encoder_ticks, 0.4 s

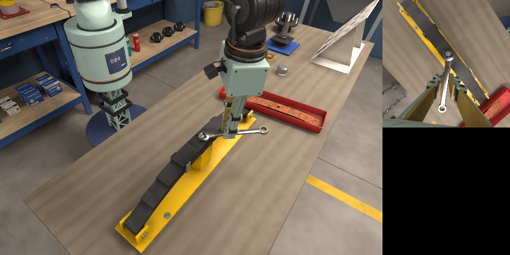R joints 13 51 69 0 61 -58, 959 -220 155, -2 1 -100, -70 71 2, 17. Torso joints 147. Camera 1173 -673 645, -43 56 -71, 78 62 2
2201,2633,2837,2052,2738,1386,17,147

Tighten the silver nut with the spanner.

2212,2648,2806,2050,2738,1575,0,147
